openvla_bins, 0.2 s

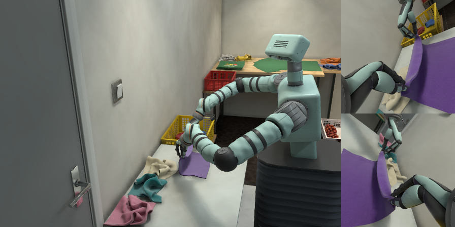R 107 138 1804, -3 95 32, -86 14 -50, 0, tips 12 31 105, 20 42 106, 4 42 105. L 55 208 1628, -1 90 43, 55 36 -75, 0, tips 15 -30 106, 19 -42 106, 3 -40 104. Base. Camera 997, -3 -93 -36

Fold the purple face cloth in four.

137 129 126 128 121 124 0 128 128 128 128 128 128 128 128 128 139 129 124 127 132 129 0 128 128 128 128 128 128 128 128 128 128 128 128
